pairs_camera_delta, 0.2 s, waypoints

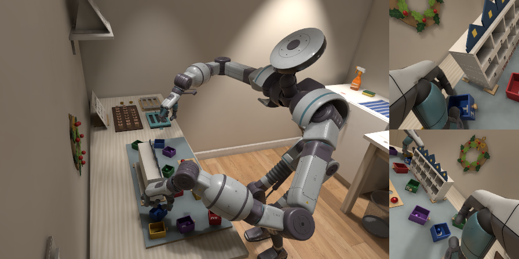R -158 -48 1565, -14 90 41, -65 22 -73, 18, tips 24 32 133, 25 85 135, 9 55 92. L -154 326 1109, -8 86 51, 98 16 -13, 17, tips 24 -32 133, 26 -84 135, 8 -54 92. Base. Camera 909, 5 -86 -51

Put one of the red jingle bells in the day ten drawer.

R: position x=+0 y=+0 z=-1 grip=-1 thumb thumb_x=+0 thumb_y=+0 thumb_z=+0 index index_x=+1 index_y=+0 index_z=-1 middle middle_x=+0 middle_y=+0 middle_z=+0 | L: position x=+27 y=-140 z=-36 rotation rx=-0.1 ry=+0.5 rz=+0.1 grip=+1 thumb thumb_x=+0 thumb_y=+0 thumb_z=+0 index index_x=+0 index_y=+0 index_z=+0 middle middle_x=+1 middle_y=+0 middle_z=+0 | base forward=-1 left=+1 turn_left=+0.0
